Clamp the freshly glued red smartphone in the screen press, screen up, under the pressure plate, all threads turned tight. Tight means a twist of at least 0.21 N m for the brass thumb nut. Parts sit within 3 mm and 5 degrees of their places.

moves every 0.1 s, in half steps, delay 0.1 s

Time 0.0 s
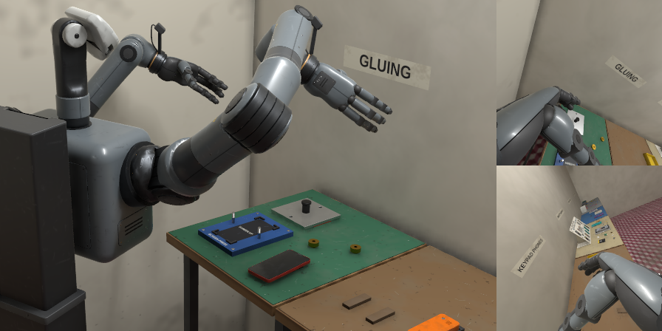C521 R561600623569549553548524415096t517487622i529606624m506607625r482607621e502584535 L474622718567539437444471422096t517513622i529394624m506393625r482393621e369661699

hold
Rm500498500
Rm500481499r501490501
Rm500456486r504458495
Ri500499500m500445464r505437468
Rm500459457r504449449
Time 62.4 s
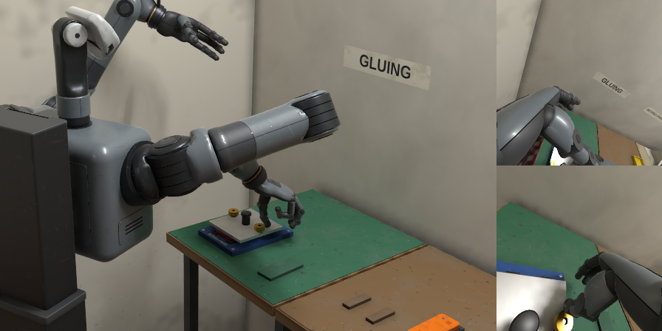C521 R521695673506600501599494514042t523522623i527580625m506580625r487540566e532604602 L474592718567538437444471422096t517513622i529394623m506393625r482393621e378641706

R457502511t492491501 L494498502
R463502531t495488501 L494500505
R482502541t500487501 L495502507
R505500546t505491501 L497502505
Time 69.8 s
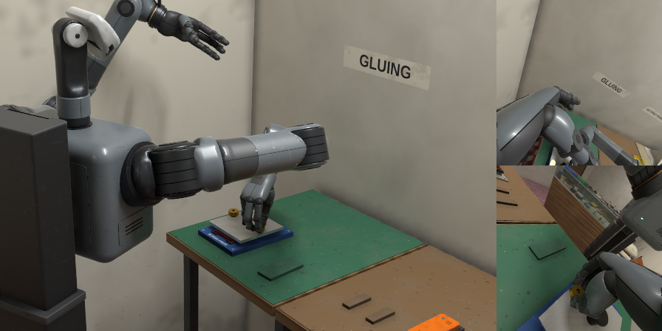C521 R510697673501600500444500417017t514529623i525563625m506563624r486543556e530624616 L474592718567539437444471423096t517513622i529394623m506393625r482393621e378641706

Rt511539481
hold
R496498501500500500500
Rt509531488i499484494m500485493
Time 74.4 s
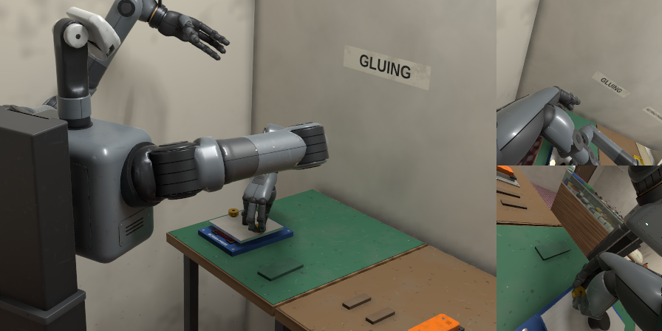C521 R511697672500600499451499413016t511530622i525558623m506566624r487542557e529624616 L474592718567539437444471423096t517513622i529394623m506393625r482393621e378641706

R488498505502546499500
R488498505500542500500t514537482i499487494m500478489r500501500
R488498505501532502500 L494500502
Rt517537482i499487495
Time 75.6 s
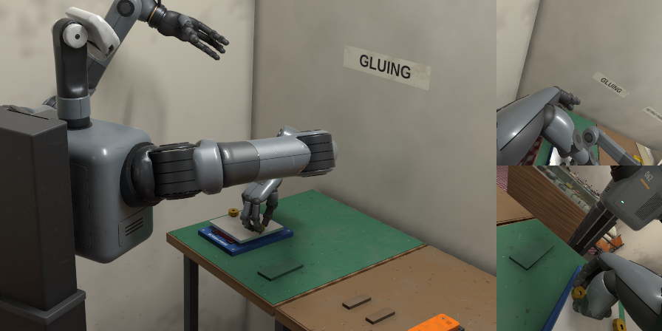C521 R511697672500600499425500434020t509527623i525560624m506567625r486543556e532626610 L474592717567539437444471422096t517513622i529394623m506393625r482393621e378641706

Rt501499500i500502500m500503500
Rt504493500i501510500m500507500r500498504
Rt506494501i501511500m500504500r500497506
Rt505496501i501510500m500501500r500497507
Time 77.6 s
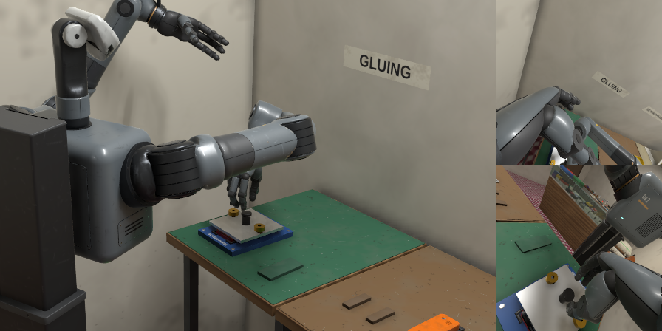C521 R499686686499600500452499412042t517518623i526576625m506576624r487540567e524622625 L474592718567539437444471422096t517513622i529394623m506393625r482393621e378641706

R463554547502466499500
R484548521502484499500
R497530505
R500512500
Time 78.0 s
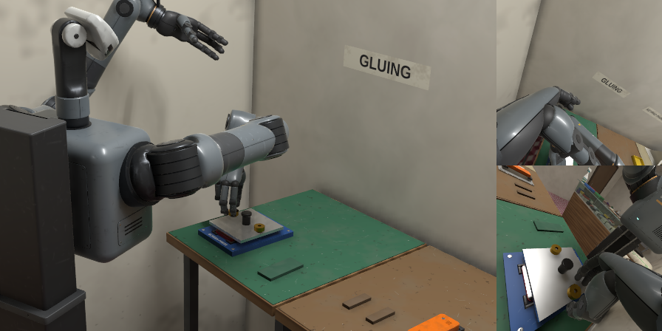C521 R492696695500600499472499404042t517518623i526576625m506576624r487540567e510628639 L473592718567539437444471422096t517513622i529394623m506393625r482393621e378641706

hold
hold
R500500500
Rt500506500i500495500m500496500
R502500499
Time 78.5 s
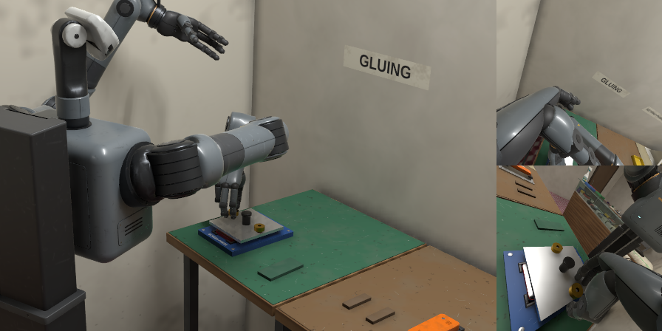C521 R492697695501600500471500404042t517518623i526576625m506576624r487540567e510629639 L474592718567539437444471423096t517513622i529394623m506393625r482393621e378641706

Ri500495500m500496500
Rt500504500i499495500m500496500
Ri499495500m500496500
Rt500503500i499495500m500496500
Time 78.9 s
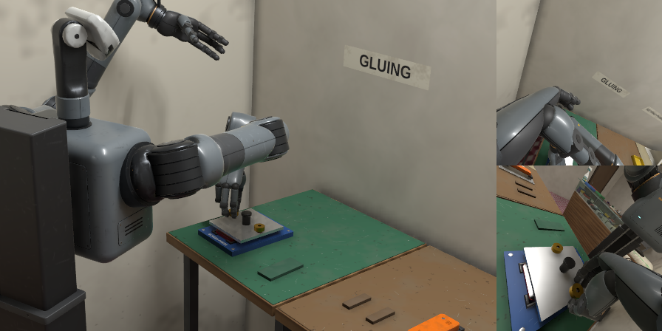C521 R493697695500600500471500404031t517524623i526570625m506571624r487540567e510629639 L474592718567539437444471423096t517513622i529394623m506393625r482393621e378641706

Rt500503500i499494500m500496500
Rt500503500i500499499m500496500
Rt500503500i500500499m500496500
Rt500499500m500495500
Rt501513496i499490498m500494497r500500499
Rt502525491i499484496m500489495r500500497
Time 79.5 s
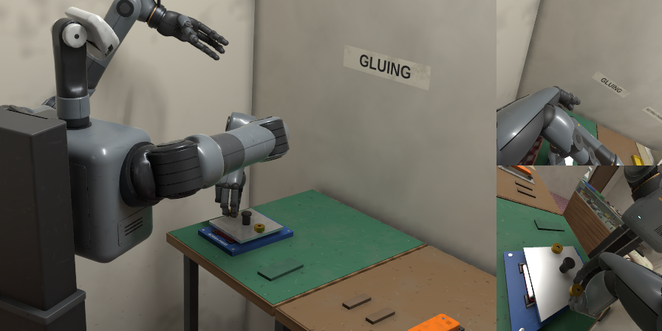C521 R493697695500600500471500404023t517527624i525567624m506565625r487540566e510629639 L474592718567539437444471423096t517513622i529394623m506393625r482393621e378641706

Rt503532487i498481494m500486493
Rt503530488i499483494r500500497
Rt503528489r500500497
Rt503531487i499482494m500485493r500500497
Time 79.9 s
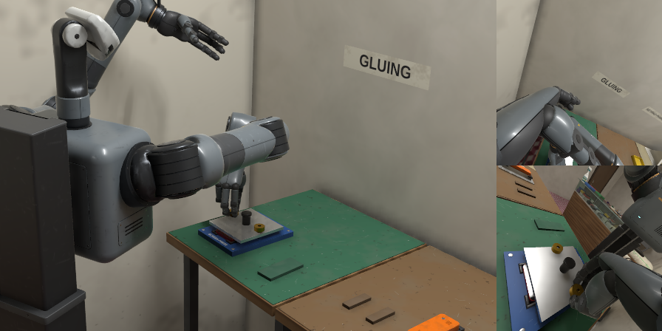C521 R493697695500600500471500404018t517530623i525565624m506564624r487540563e510629639 L474592718567539437444471423096t517513622i529394623m506393625r482393621e378641706

Rt504535484i498480493m500483492r500500497
Rt504536482i498479492m500482491r500500497
R498500501501516502500
R497500500501548502500t504536483r500501498
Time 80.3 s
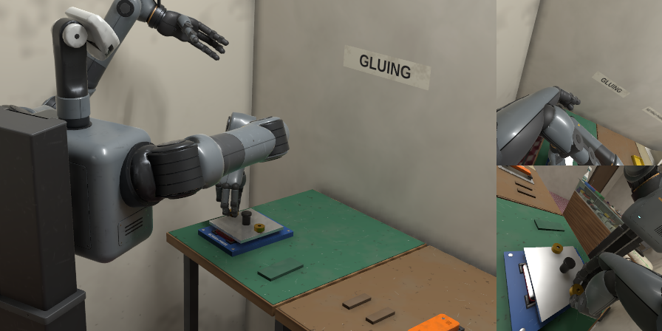C521 R493697695501600500470500405018t517531623i525565624m506564624r487540559e510629639 L474592718567539437444471423096t517513622i529394623m506393625r482393621e378641706

R497500500500574500500
R496500501500590500500e545510454
R494500500501598502500t508536483r500501499
R493500501503602500500
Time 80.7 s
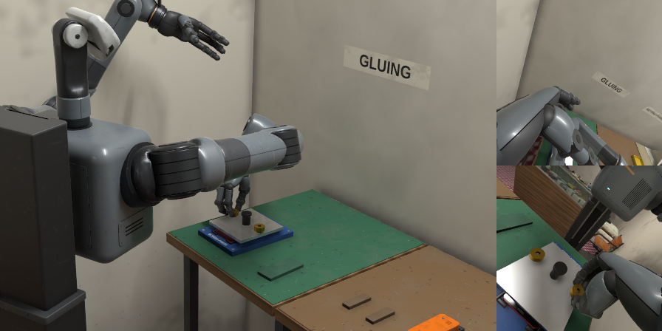C521 R493697694501600500423500436017t514531622i525564624m506565624r487541558e517631633 L474592717567539437444471423096t517513622i529394623m506393625r482393621e378641706

R493500501500602500500
R493500504501602502500
R493500504501596502500
R493500504501586502500
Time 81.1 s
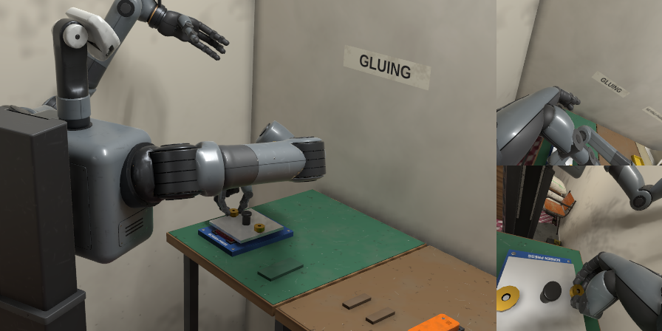C521 R493696694501600499400501506017t514530623i525563624m506564624r487542557e529631616 L474592717567539437444471423096t517513622i529394623m506393625r482393621e378641706

R493500504501564502500t510537482r500501499
R494500505501532502500
hold
hold
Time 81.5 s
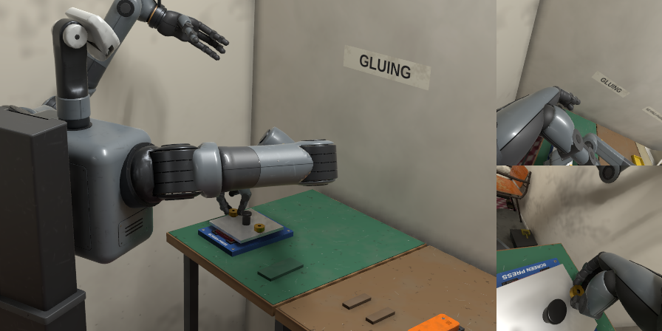C521 R493696694500600499409500541017t515529623i525562624m506563623r486543556e534629606 L474592717567539437444471423096t517513622i529394623m506393625r482393621e378641706

hold
Rt504521493i499491497m500492496
Rt499500500i500500501m500499500
Rt500499500i500501500m500501500
Rt500500499i500502500m500502500
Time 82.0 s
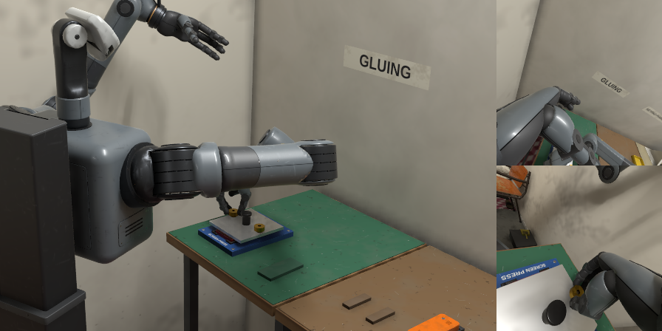C521 R492696694500600500409500541021t515526623i525563625m506564623r486543556e534629606 L474592717567539437444471422096t517513622i529394623m506393625r482393621e378641706

Rt500501499i500503499m500503500
Rt500500499i500503500m500503500
Rt501496500i501507501m500507501r500499504
Rm500505501r500497506
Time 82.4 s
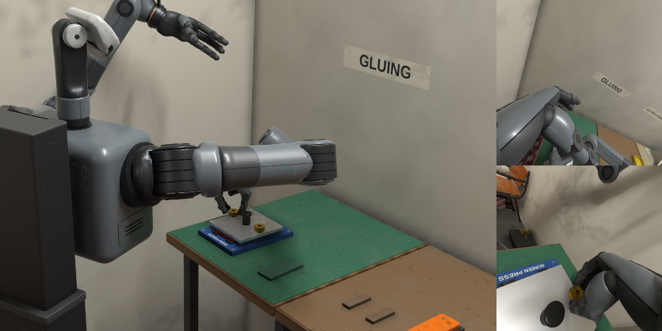C521 R492696695500600500409500541027t515523623i525566624m506567623r486543556e534629606 L474592718567539437444471422096t517513622i529394623m506393625r482393621e378641706

R500500500t501497501m500504501r500498507
Rt501500501i500502500r500499506
Rr500500504
Rr500500503
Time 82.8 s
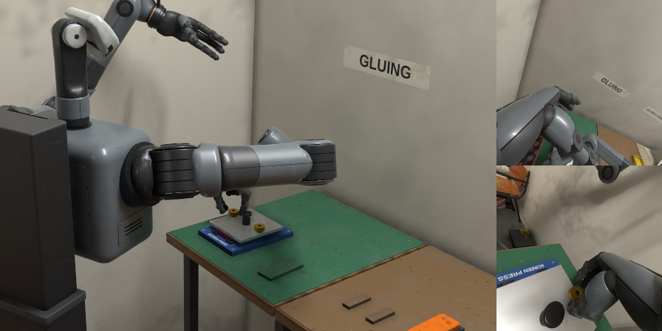C521 R492696695500600500409500541035t517520624i526571625m506572625r487540564e534629606 L474592718567539437444471422096t517513622i529394623m506393625r482393621e378641706

R500500500500484500500t500501500
R500500500500454500500e485504539
R500500500500432500500
R498498501500420500500
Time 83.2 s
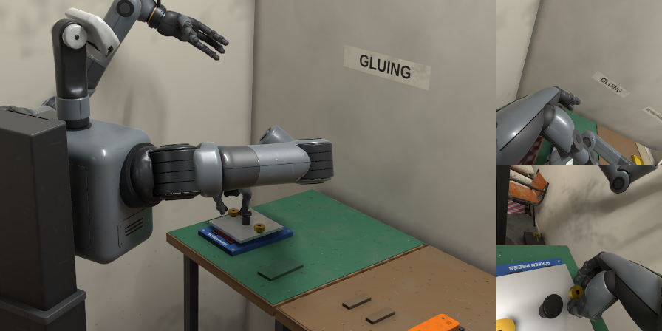C521 R492697695500600500402500520034t517521624i526572625m506572625r487540566e533630609 L474592717567539437444471422096t517513622i529394623m506393625r482393621e378641706

R500500500500418500500
R502500499499422498500
R500498497499442498500
R500498497
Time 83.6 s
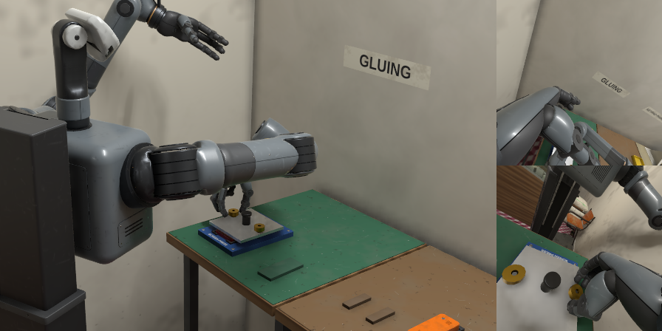C521 R492696695500600500407500463034t517521624i526572625m506572625r487540566e525632623 L474592718567539437444471422096t517513622i529394623m506393625r482393621e378641706

R502500499500494500500
R502500499
hold
Rt500506500i499495500m500495500
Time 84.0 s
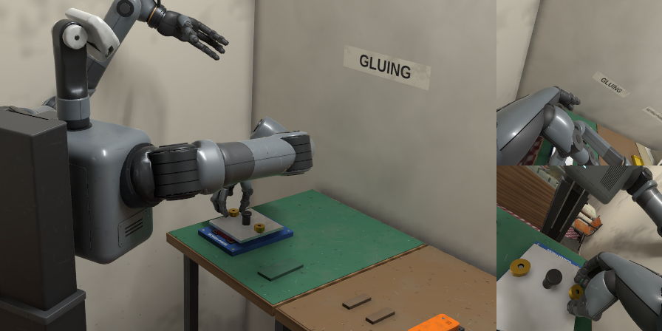C521 R493696694499600500410499456034t517521624i526572625m506572625r487540566e523632626 L474592718567539437444471422096t517513622i529394623m506393625r482393621e378641706

hold
Rt500506500i499494500m500495500
Rt500500499i499494500m500495500
Ri499494500m500495500
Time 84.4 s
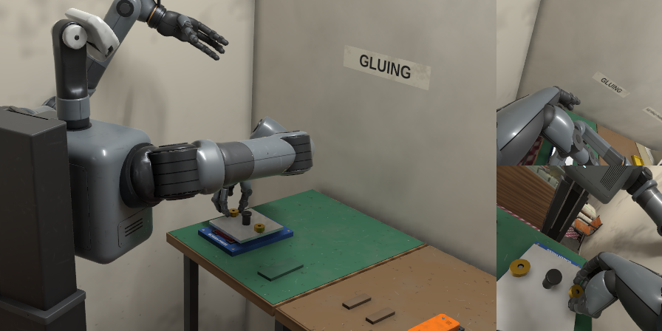C521 R493697694500600500410500457024t517526624i525566625m506566625r487540566e523632626 L474592718567539437444471423096t517513622i529394623m506393625r482393621e378641706

Ri500499500m500495500
Rt500501500i500498499m500499500
Rt501517496i499491497m500494497r500500499
Rt503529491i499485495m500488494r500500497
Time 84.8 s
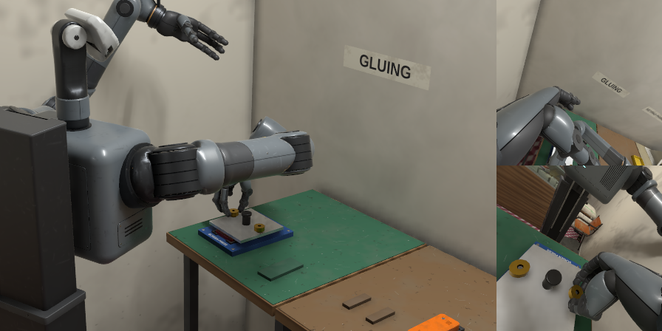C521 R492696694500600500410500457022t517525623i525564625m506563625r487540566e523632626 L474592718567539437444471423096t517513622i529394623m506393625r482393621e378641706

Rt503529490i499484495m500487494
R500500500500510500500t503528490i499483494m500487494r500500497
R497500500500524500500r500500497
R497500500500538500500m500487494r500500497
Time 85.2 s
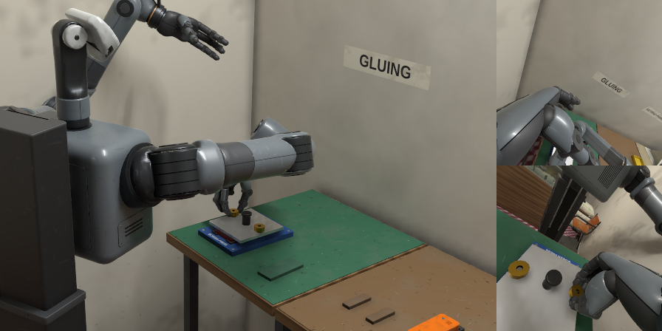C521 R493697694500600500408500462018t516528623i525563625m506562624r487540563e523632625 L474592718567539437444471423096t517513622i529394623m506393625r482393621e378641706

R497500500500546500500t505528490r500500497
R496500501500550500500t507532487i499482493m500485493r500500497
R496500501500552500500t509536485i498481493m500483492
R496500501500552500500t510540482i498479492m500482491r500501498
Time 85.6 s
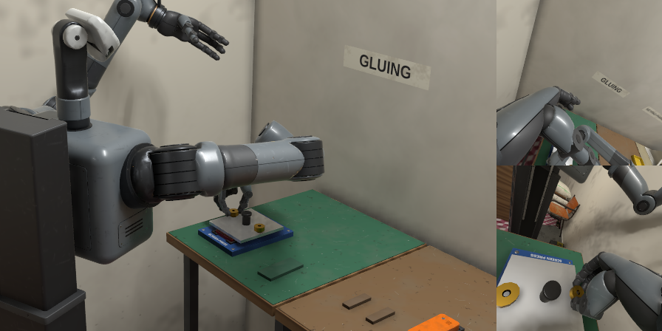C521 R492697694500600500400500495018t513528623i525561624m506562624r487540559e528631617 L474592717567539437444471423096t517513622i529394623m506393625r482393621e378641706

R496500501500550500500
R497500503500548500500t511540481r500501499
R497500503501544502500t512540481r500501499
R497500503503532500500
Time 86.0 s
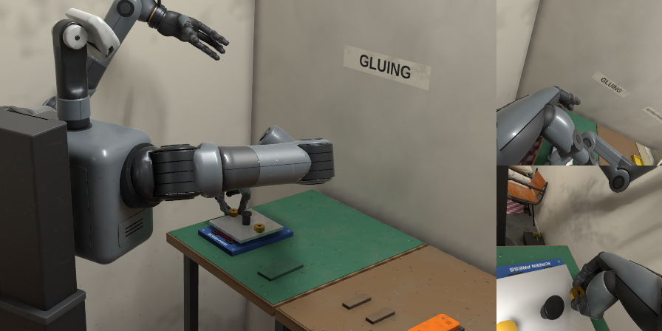C521 R492697694500600499405500532017t512528623i525560625m506561624r487542557e533630609 L474592717567539437444471423096t517513622i529394623m506393625r482393621e378641706

hold
R497500503500504500500
hold
hold
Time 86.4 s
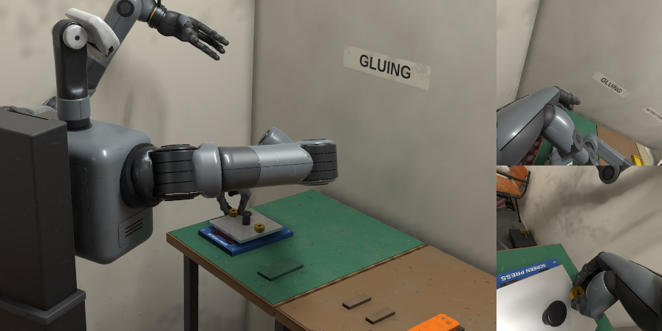C521 R492696694500600500409500541017t513528623i525561625m506562624r487542557e534629605 L474592717567539437444471423096t517513622i529394623m506393625r482393621e378641706

Rt507522493i499490496m500490496
Rt499500500i500499500m500499500
Rt500499500i500501500m500501500
Rt500499500i500502500m500502500
Rt501500500i500502500m500503500
Rt501500500i500503500m500503500
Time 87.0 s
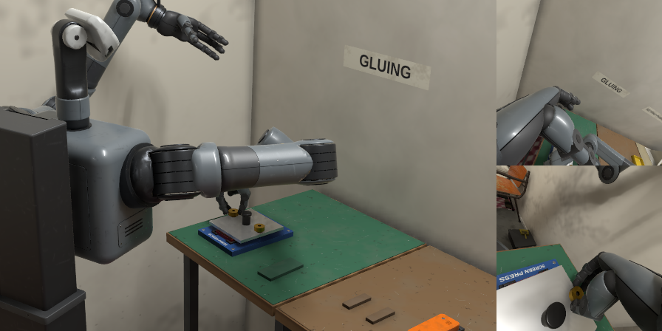C521 R492696694500600500409500542022t512524623i525562625m506563624r487542557e534629606 L474592718567539437444471422096t517513622i529394623m506393625r482393621e378641706

Rt503495500i501509500m500508500r500499504
R499500498t504495500i501509500r500498506
Rt504497500r500498506
Rt502501500i500502500m500502500r500499505
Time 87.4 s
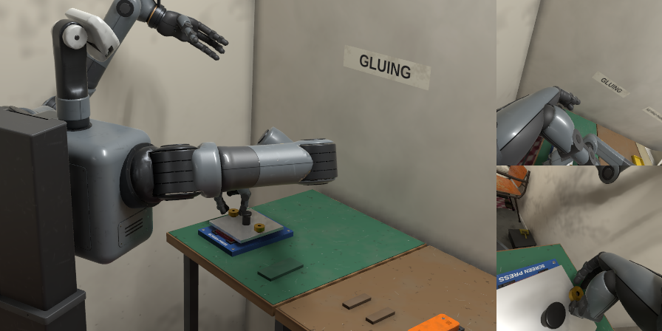C521 R492696695500600500409500541034t515520623i526570625m506570624r487541560e534629606 L474592718567539437444471422096t517513622i529394623m506393625r482393621e378641706

Rr500500504
hold
Rt500501500
Rr500500501
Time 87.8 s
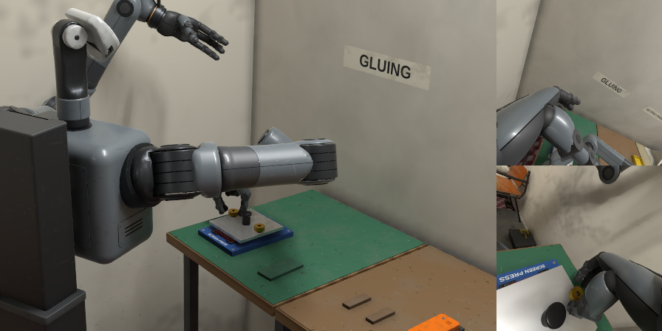C521 R492696694500600500409500541035t517521623i526572625m506572624r487540566e534629605 L474592718567539437444471422096t517513622i529394623m506393625r482393621e378641706

hold
R500500500500484500500
R500500500500454500500
R501500502500432500500
R501498502500420500500
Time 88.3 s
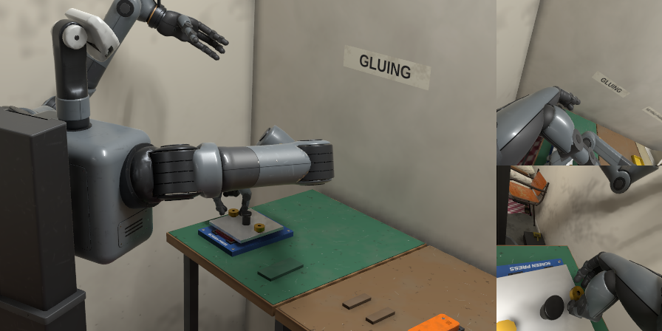C521 R492697694500600500402500520035t517521623i526572625m506572624r487540567e533630609 L474592717567539437444471422096t517513622i529394623m506393625r482393621e378641706

R503498500499418498500
R502500499499422498500
R502498499499442498500
R502498499499474498500
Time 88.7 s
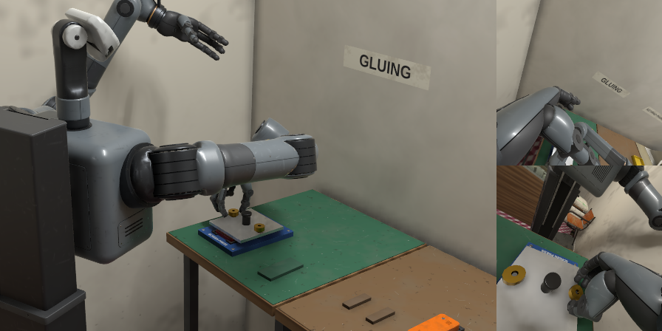C521 R492697694500600500407500463035t517521623i526572625m506572624r487540567e525632623 L474592718567539437444471422096t517513622i529394623m506393625r482393621e378641706

R502500499
R500500500500500500500
R500500500
hold
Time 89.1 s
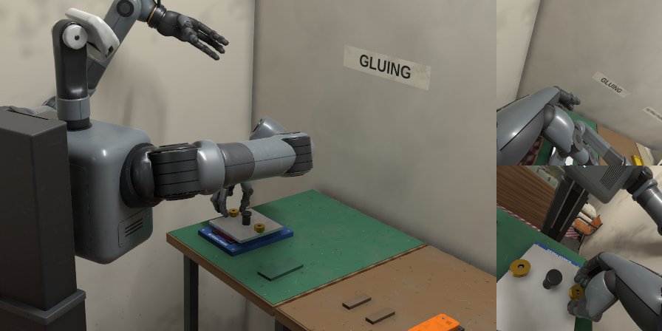C521 R493696694500600500410500457035t517521623i526572625m506572624r487540567e523632625 L474592718567539437444471422096t517513622i529394623m506393625r482393621e378641706

Rt500505500i499494500m500495500
hold
Ri499494500m500495500
Rt500504500i499494500m500495500
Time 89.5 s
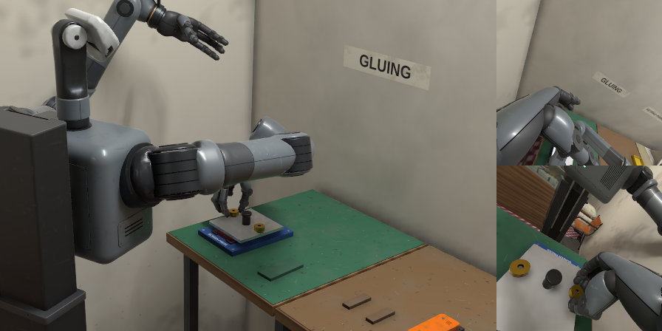C521 R493696694500600500410500457026t517525623i525567625m506568624r487540567e523632625 L474592718567539437444471423096t517513622i529394623m506393625r482393621e378641706

Rt500504500i499494500m500495500
Rt500499500i500498499m500495500
Ri500499499m500495500
Rt501510498i499492498m500497499r500500499
